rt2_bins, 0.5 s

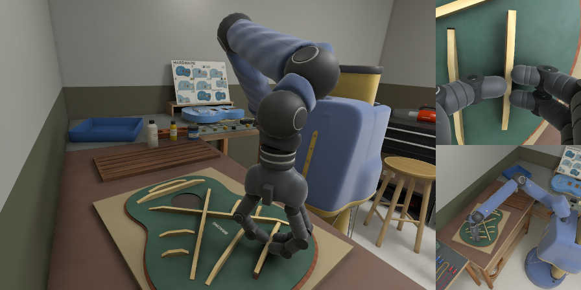R 706 306 36, -5 0 -100, -39 92 2, 2, tips 0 -13 158, 15 12 160, -15 12 160. Base. Camera 1038 541 377, -60 -73 -33, -78 62 3

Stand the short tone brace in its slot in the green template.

0 128 128 123 130 129 128 255 128 128 128 128 128 128 128 128 128 128 128 128
